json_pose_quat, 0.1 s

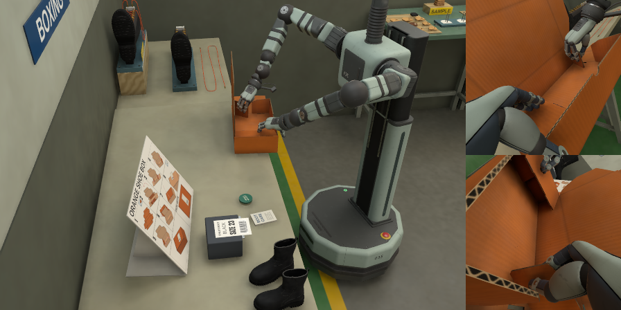R 486 -294 822, 33 -8 -94, 70 69 19, 0, tips 13 31 104, 18 41 105, 3 42 104, -11 42 102. L 460 -30 857, -14 -39 -91, -74 65 -17, 81, tips 13 11 103, 17 -86 105, 4 -89 106, -9 -92 101. Base. Camera 1150 1420 1890, -27 -77 -58, -94 34 -1
{"right": {"position": [0.486, -0.294, 0.822], "rotation": [0.170, 0.393, 0.903, 0.030], "gripper": 0.000, "thumb": [0.013, 0.031, 0.104], "index": [0.018, 0.041, 0.105], "middle": [0.003, 0.042, 0.104], "ring": [-0.011, 0.042, 0.102]}, "left": {"position": [0.460, -0.030, 0.857], "rotation": [0.145, 0.386, -0.898, 0.156], "gripper": 0.081, "thumb": [0.013, 0.011, 0.103], "index": [0.017, -0.086, 0.105], "middle": [0.004, -0.089, 0.106], "ring": [-0.009, -0.092, 0.101]}, "base": [0.000, 0.000, 0.000]}

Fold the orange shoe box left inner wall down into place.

{"right": {"position": [0.486, -0.294, 0.819], "rotation": [0.167, 0.393, 0.904, 0.031], "thumb": [0.019, 0.056, 0.092], "index": [0.015, 0.022, 0.095], "middle": [0.004, 0.037, 0.101], "ring": [-0.010, 0.039, 0.101]}, "left": {"position": [0.454, -0.024, 0.847], "rotation": [0.116, 0.358, -0.919, 0.116], "gripper": 0.080, "thumb": [0.013, 0.010, 0.104], "index": [0.018, -0.089, 0.104], "middle": [0.004, -0.090, 0.106], "ring": [-0.011, -0.089, 0.103]}, "base": [0.000, 0.000, 0.001]}
